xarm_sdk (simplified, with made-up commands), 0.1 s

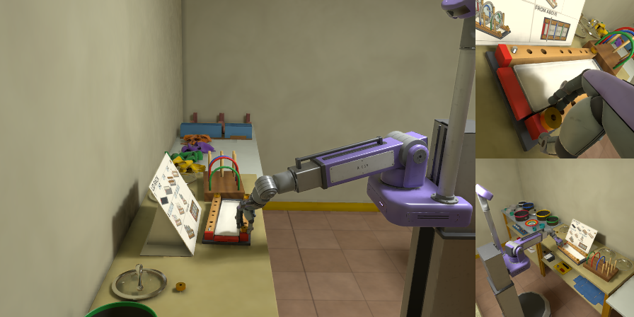R 644 51 900, 0 0 -100, 49 -87 0, 44, tips 13 18 121, 24 77 123, 6 77 123, -9 30 73, -18 30 64. Base. Camera 713 1623 1659, -2 -96 -29, -100 2 2
arm.set_servo_cartesian([643.5, 50.6, 899.7, 180.0, 0.1, 29.2])
arm.set_gripper_position(402)
arm.move_thumb(13.1, 18.0, 121.2)
arm.move_index(24.2, 77.3, 122.9)
arm.move_middle(6.2, 76.6, 122.6)
arm.move_ring(-8.7, 30.4, 72.8)
arm.move_little(-17.7, 30.4, 63.7)
base.move(0.0, 0.0, 0.0)

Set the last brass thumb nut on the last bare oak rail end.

arm.set_servo_cartesian([643.1, 50.6, 900.9, 179.9, 0.1, 29.7])
arm.set_gripper_position(397)
arm.move_thumb(15.0, 19.0, 122.2)
arm.move_index(23.6, 77.0, 122.9)
arm.move_middle(6.2, 77.1, 122.4)
arm.move_ring(-8.7, 31.4, 77.8)
arm.move_little(-17.7, 32.3, 68.7)
base.move(-0.1, 0.0, 0.0)
